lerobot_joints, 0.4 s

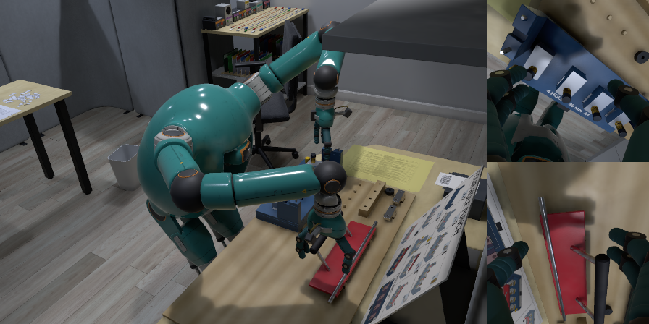R joints 117 71 -77 79 101 -95 -142, 590 -291 109, -2 0 -100, -100 5 2, 91, tips 0 -55 146, 12 53 146, -12 54 147. L joints 152 67 -101 118 -58 79 19, 406 112 164, -1 0 -100, 57 -82 -1, 91, tips 0 55 145, 12 -53 146, -12 -54 147. Torso joints 372. Base. Camera 886 -1003 852, -50 70 -52, 84 54 -7
{"right_j1.pos": 116.7, "right_j2.pos": 71.1, "right_j3.pos": -77.2, "right_j4.pos": 79.5, "right_j5.pos": 100.9, "right_j6.pos": -94.9, "right_j7.pos": -142.2, "right_grip.pos": 72, "right_thumb_x.pos": 0.0, "right_thumb_y.pos": -54.7, "right_thumb_z.pos": 145.8, "right_index_x.pos": 11.5, "right_index_y.pos": 53.5, "right_index_z.pos": 146.4, "right_middle_x.pos": -11.5, "right_middle_y.pos": 53.6, "right_middle_z.pos": 146.5, "left_j1.pos": 151.5, "left_j2.pos": 66.7, "left_j3.pos": -100.9, "left_j4.pos": 118.1, "left_j5.pos": -58.0, "left_j6.pos": 79.4, "left_j7.pos": 19.5, "left_grip.pos": 73, "left_thumb_x.pos": 0.0, "left_thumb_y.pos": 55.0, "left_thumb_z.pos": 145.3, "left_index_x.pos": 11.5, "left_index_y.pos": -53.3, "left_index_z.pos": 146.5, "left_middle_x.pos": -11.5, "left_middle_y.pos": -53.8, "left_middle_z.pos": 146.5, "t1.pos": 371.8, "forward.pos": 0.0, "left.pos": 0.0, "turn_left.pos": 0.0}

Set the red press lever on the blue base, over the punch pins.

{"right_j1.pos": 112.2, "right_j2.pos": 69.8, "right_j3.pos": -77.5, "right_j4.pos": 80.0, "right_j5.pos": 98.3, "right_j6.pos": -90.5, "right_j7.pos": -144.6, "right_grip.pos": 73, "right_thumb_x.pos": 0.0, "right_thumb_y.pos": -54.8, "right_thumb_z.pos": 145.7, "right_index_x.pos": 11.5, "right_index_y.pos": 53.8, "right_index_z.pos": 146.4, "right_middle_x.pos": -11.5, "right_middle_y.pos": 54.0, "right_middle_z.pos": 146.5, "left_j1.pos": 148.8, "left_j2.pos": 51.0, "left_j3.pos": -102.5, "left_j4.pos": 95.8, "left_j5.pos": -56.8, "left_j6.pos": 79.6, "left_j7.pos": 33.8, "left_grip.pos": 73, "left_thumb_x.pos": 0.0, "left_thumb_y.pos": 55.3, "left_thumb_z.pos": 145.2, "left_index_x.pos": 11.5, "left_index_y.pos": -53.7, "left_index_z.pos": 146.4, "left_middle_x.pos": -11.5, "left_middle_y.pos": -53.5, "left_middle_z.pos": 146.4, "t1.pos": 371.9, "forward.pos": 0.0, "left.pos": 0.0, "turn_left.pos": 0.0}
